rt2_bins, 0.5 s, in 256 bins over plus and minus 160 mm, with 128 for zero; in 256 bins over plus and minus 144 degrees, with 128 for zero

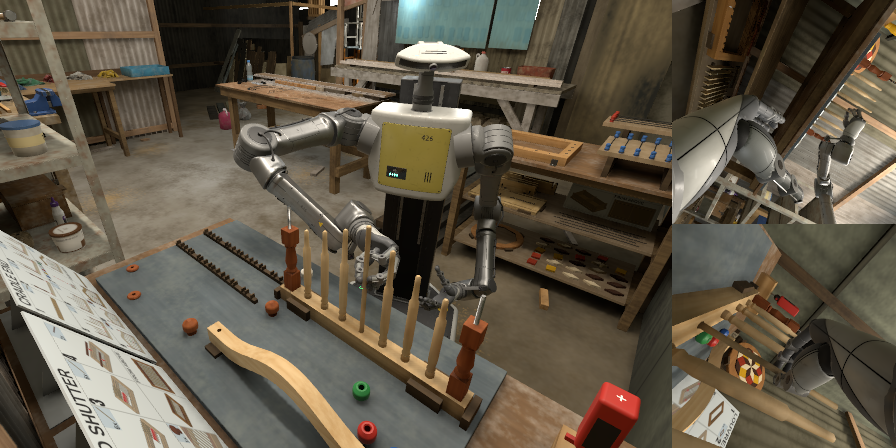R 706 25 944, 100 -6 -1, 6 100 2, 6, tips 17 39 134, 26 60 136, 7 61 135, -11 47 60. L 260 138 634, 32 -56 77, -84 22 50, 104, tips 9 10 133, 25 -112 135, 6 -113 135, -11 -113 131. Base. Camera 1268 165 1395, -82 -30 -49, -36 93 2

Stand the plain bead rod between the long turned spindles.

0 128 127 118 128 128 128 255 128 129 128 128 128 128 128 128 128 128 128 128 128 128 128 128 128 128 0 128 128 128 128 128 128 128 128 128 128 128 128 128 128 128
